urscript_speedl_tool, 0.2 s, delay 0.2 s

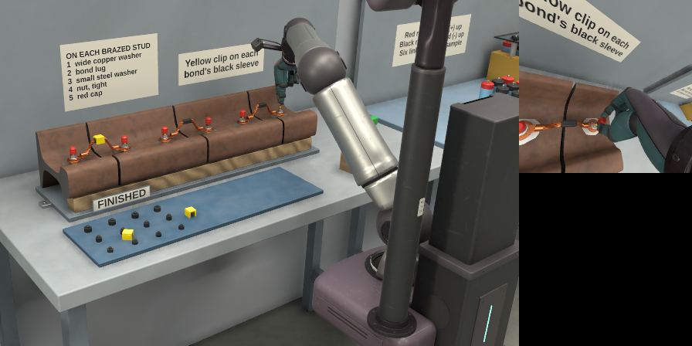R 83 597 1830, -1 100 0, -14 0 99, 2, tips 14 34 125, 16 59 126, 6 44 64, -10 42 58, -22 41 52. Base. Camera 1539, 2 41 91, 100 -4 0

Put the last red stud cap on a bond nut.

speedl(in_tool([0.004, -0.001, 0.020, 0.00, 0.00, 0.00]), a=5)
rq_move(255)
set_thumb([0.000, 0.000, 0.000])
set_index([0.000, 0.000, 0.000])
set_middle([0.000, 0.000, 0.000])
set_ring([0.000, 0.000, 0.000])
set_little([0.000, 0.000, 0.000])
set_base([0.000, 0.000, 0.00])
